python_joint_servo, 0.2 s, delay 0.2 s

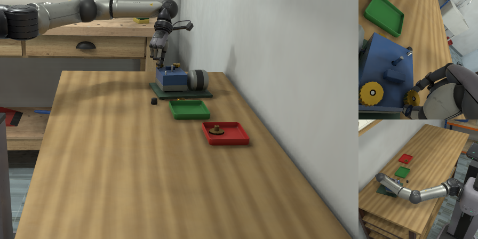R joints 93 30 -93 67 52 -100 100, 194 -598 88, -1 -1 -100, -93 36 0, 10, tips 10 24 104, 15 56 105, 6 38 53, -9 36 46. Torso joints 714. Base. Camera -1633 -618 549, 94 -3 -34, -1 -100 4
arm.servo_j([1.622, 0.526, -1.630, 1.164, 0.904, -1.748, 1.748])
arm.gripper.move(0.010)
arm.move_thumb(0.010, 0.024, 0.104)
arm.move_index(0.015, 0.056, 0.105)
arm.move_middle(0.006, 0.038, 0.053)
arm.move_ring(-0.009, 0.036, 0.046)
torso.move(0.714)
base.move(0.000, 0.000, 0.000)

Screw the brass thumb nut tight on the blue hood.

arm.servo_j([1.634, 0.564, -1.624, 1.114, 0.910, -1.807, 1.832])
arm.gripper.move(0.000)
arm.move_thumb(0.016, 0.037, 0.101)
arm.move_index(0.015, 0.041, 0.101)
arm.move_ring(-0.009, 0.036, 0.047)
